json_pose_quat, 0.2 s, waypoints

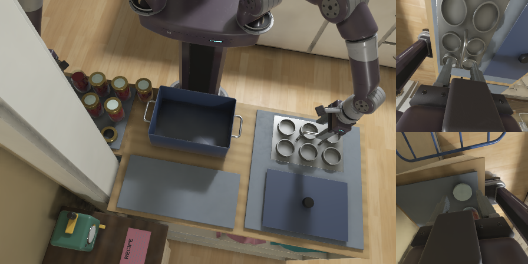R 323 -500 54, 0 0 -100, -100 0 0, 66. L 377 472 138, 0 -17 -99, 100 0 0, 46. Base. Camera 869 96 1080, -39 -3 -92, -18 98 4
{"right": {"position": [0.323, -0.500, 0.054], "rotation": [0.002, -0.709, 0.705, 0.000], "gripper": 0.066}, "left": {"position": [0.377, 0.472, 0.138], "rotation": [0.059, 0.704, 0.705, -0.062], "gripper": 0.046}, "base": [0.000, 0.000, 0.000]}

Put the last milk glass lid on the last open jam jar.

{"right": {"position": [0.322, -0.499, 0.049]}, "left": {"position": [0.378, 0.472, 0.138], "rotation": [0.059, 0.704, 0.705, -0.063]}}
